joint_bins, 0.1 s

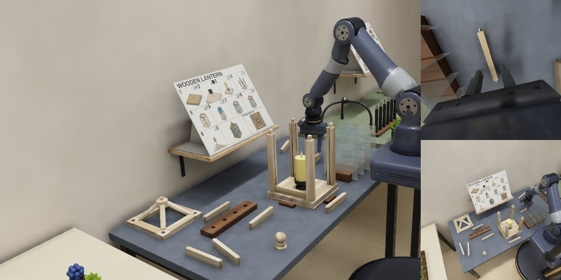R joints 8 51 93 0 36 75, 496 -59 788, 0 0 -100, 99 12 0, 40. Torso joints 494. Base. Camera -384 1561 1462, 65 -70 -31, -75 -65 -9

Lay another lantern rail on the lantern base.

128 135 127 128 122 128 92 128 128 128 128
